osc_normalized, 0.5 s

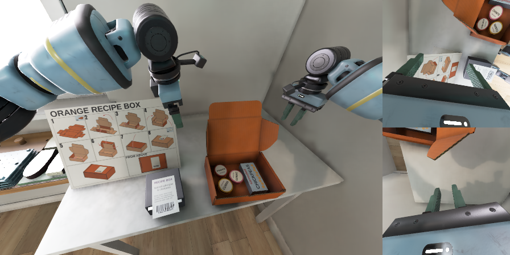R 604 -381 196, 0 0 -100, 89 46 0, 28. L 551 44 277, 28 -9 -95, -95 -17 -27, 105. Base. Head 0 41. Camera 211 0 500, 75 0 -66, 0 -100 0

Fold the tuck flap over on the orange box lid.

[0.000, 0.000, 0.000, 0.000, 0.000, 0.000, 0.49, 0.125, -0.731, -0.031, 0.181, -0.117, -0.026, -0.92, 0.000, 0.000, 0.000, 0.000, 0.000]
